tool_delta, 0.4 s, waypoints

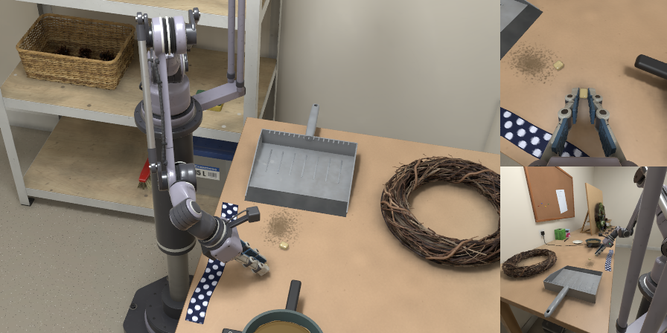R 51 1207 1009, 63 77 14, 22 0 -98, 15. Camera 1231, 2 68 74, 100 -3 0

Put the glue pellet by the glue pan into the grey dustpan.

R542465502503500496485
